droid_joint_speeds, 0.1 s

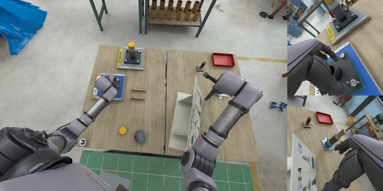R joints 35 -9 87 158 94 -166, 621 -128 317, -13 -4 -99, 94 -33 -11, 96, tips 15 -12 123, 26 105 124, 5 106 125, -16 106 122, -40 102 103. L joints -9 18 94 -8 -59 43, 415 442 104, -5 3 -100, -82 -57 3, 40, tips 15 -7 125, 24 -80 126, 5 -44 74, -11 -40 66, -27 -37 59. Torso joints 656. Base. Camera 206 32 924, 30 21 -93, 57 -82 0

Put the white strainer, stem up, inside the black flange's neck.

[-0.01, 0.00, 0.01, 0.00, 0.00, 0.00, 0.00, 0.000, 0.000, 0.000, 0.000, 0.000, 0.000, 0.000, 0.000, 0.000, 0.000, 0.000, 0.000, 0.000, 0.000, 0.000, -0.26, 0.25, 0.43, 0.72, -0.37, -0.51, 0.64, 0.000, 0.000, 0.000, -0.001, 0.017, 0.000, 0.000, 0.000, 0.000, 0.000, 0.000, 0.000, 0.000, 0.000, 0.000, 0.000, 0.000, 0.000, 0.00]
